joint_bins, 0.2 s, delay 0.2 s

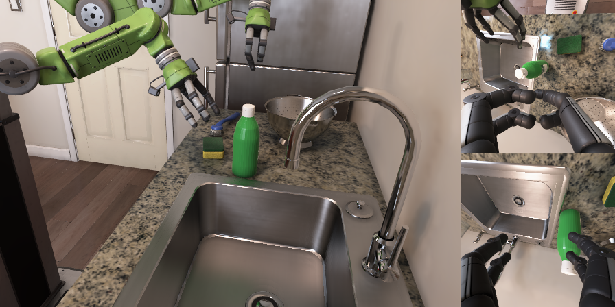R joints -41 -11 79 42 113 105 87, 570 38 364, 62 -19 -76, 0 97 -25, 97, tips 18 -57 147, 18 57 147, -18 57 147, -18 -56 147. L joints 12 48 44 19 90 -151 -21, 660 220 457, 0 -42 -91, -13 90 -42, 0, tips 0 0 147, 18 -11 108, -18 -11 108, -18 11 108. Torso joints 832. Camera 770 -736 671, -15 88 -46, 98 19 4

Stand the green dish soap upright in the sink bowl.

123 132 108 135 132 99 160 198 128 128 128 128 128 128 128 128 128 128 128 128 128 140 96 147 134 132 62 0 128 128 128 128 128 128 128 128 128 128 128 128 128
